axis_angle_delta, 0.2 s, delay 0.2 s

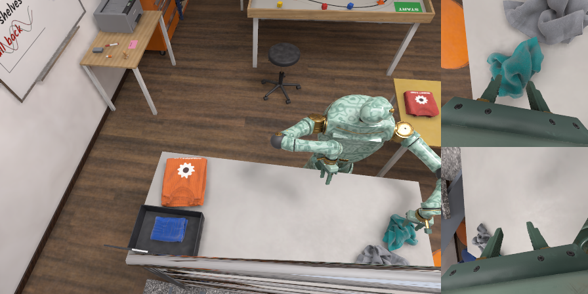R 442 -171 274, 43 0 -90, -82 -41 -39, 50. L 592 305 142, 14 -3 -99, -17 -99 0, 52. Base. Camera 1206 -483 1766, -50 -18 -85, -19 98 -9

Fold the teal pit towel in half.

right position: 0.0 0.0 0.0
left position: -1.4 1.5 -0.9; rotation: -0.07 -0.04 -1.00 18.1; gripper: 3.4
base: 0.0 0.0 0.0
